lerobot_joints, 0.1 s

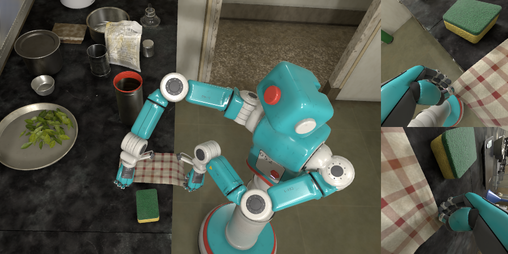R joints -59 121 32 84 103 -30 -37, 396 -321 15, 3 -44 -90, 67 67 -31, 0, tips 8 31 79, 14 38 82, 2 41 83, -9 38 81, -19 40 73. L joints 69 -21 -89 83 42 -100 153, 258 -179 17, -4 -50 -86, -64 -65 41, 4, tips 10 -26 81, 14 -40 82, 2 -41 82, -8 -40 81, -19 -40 72. Torso joints 292. Camera 657 142 1004, -46 -38 -80, -70 71 7
{"right_j1.pos": -59.2, "right_j2.pos": 121.2, "right_j3.pos": 32.3, "right_j4.pos": 84.2, "right_j5.pos": 103.3, "right_j6.pos": -30.3, "right_j7.pos": -36.8, "right_grip.pos": 0, "right_thumb_x.pos": 7.6, "right_thumb_y.pos": 31.5, "right_thumb_z.pos": 78.8, "right_index_x.pos": 14.1, "right_index_y.pos": 37.8, "right_index_z.pos": 81.9, "right_middle_x.pos": 2.3, "right_middle_y.pos": 40.5, "right_middle_z.pos": 83.1, "right_ring_x.pos": -8.7, "right_ring_y.pos": 37.8, "right_ring_z.pos": 80.7, "right_little_x.pos": -19.0, "right_little_y.pos": 39.6, "right_little_z.pos": 72.7, "left_j1.pos": 68.9, "left_j2.pos": -20.5, "left_j3.pos": -88.5, "left_j4.pos": 83.0, "left_j5.pos": 41.8, "left_j6.pos": -100.5, "left_j7.pos": 153.0, "left_grip.pos": 7, "left_thumb_x.pos": 10.2, "left_thumb_y.pos": -26.2, "left_thumb_z.pos": 80.7, "left_index_x.pos": 13.7, "left_index_y.pos": -39.8, "left_index_z.pos": 82.1, "left_middle_x.pos": 2.4, "left_middle_y.pos": -40.6, "left_middle_z.pos": 82.4, "left_ring_x.pos": -8.2, "left_ring_y.pos": -39.5, "left_ring_z.pos": 80.5, "left_little_x.pos": -18.8, "left_little_y.pos": -39.7, "left_little_z.pos": 72.4, "t1.pos": 292.1}

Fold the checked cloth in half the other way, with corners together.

{"right_j1.pos": -59.6, "right_j2.pos": 122.1, "right_j3.pos": 32.6, "right_j4.pos": 83.7, "right_j5.pos": 103.7, "right_j6.pos": -30.3, "right_j7.pos": -36.5, "right_grip.pos": 41, "right_thumb_x.pos": 10.6, "right_thumb_y.pos": 7.5, "right_thumb_z.pos": 81.8, "right_index_x.pos": 14.1, "right_index_y.pos": 51.8, "right_index_z.pos": 81.9, "right_middle_x.pos": 3.3, "right_middle_y.pos": 49.5, "right_middle_z.pos": 82.1, "right_ring_x.pos": -7.7, "right_ring_y.pos": 46.8, "right_ring_z.pos": 79.7, "right_little_x.pos": -18.0, "right_little_y.pos": 49.6, "right_little_z.pos": 71.7, "left_j1.pos": 69.1, "left_j2.pos": -19.6, "left_j3.pos": -88.1, "left_j4.pos": 83.8, "left_j5.pos": 42.0, "left_j6.pos": -100.6, "left_j7.pos": 152.7, "left_grip.pos": 37, "left_thumb_x.pos": 10.2, "left_thumb_y.pos": -12.2, "left_thumb_z.pos": 81.7, "left_index_x.pos": 13.7, "left_index_y.pos": -48.8, "left_index_z.pos": 82.1, "left_middle_x.pos": 2.4, "left_middle_y.pos": -48.5, "left_middle_z.pos": 82.4, "left_ring_x.pos": -8.2, "left_ring_y.pos": -48.5, "left_ring_z.pos": 80.5, "left_little_x.pos": -18.8, "left_little_y.pos": -49.8, "left_little_z.pos": 72.4, "t1.pos": 292.1}
